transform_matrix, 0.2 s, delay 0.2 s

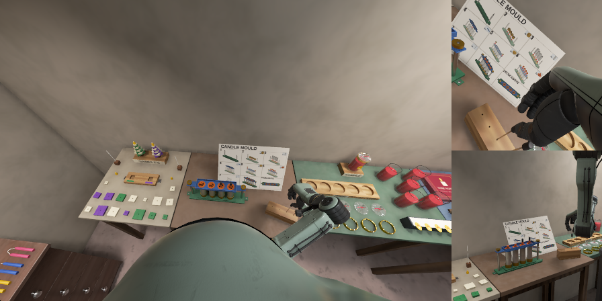R 351 -397 222, 1 1 -100, 99 -13 1, 17, tips 19 38 149, 31 74 150, 8 74 150, -13 48 80. Base. Camera 105 -14 998, 62 -11 -78, -17 -99 0
matrix: 0.134 0.991 0.008 0.351 0.991 -0.134 0.010 -0.397 0.011 0.006 -1.000 0.222; gripper: 0.017; thumb: 0.019 0.038 0.149; index: 0.031 0.074 0.150; middle: 0.008 0.074 0.150; ring: -0.013 0.048 0.080
base: 0.000 0.000 0.000

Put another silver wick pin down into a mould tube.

matrix: 0.136 0.991 0.003 0.347 0.991 -0.136 0.003 -0.403 0.004 0.003 -1.000 0.219; middle: 0.008 0.075 0.150; ring: -0.013 0.048 0.079
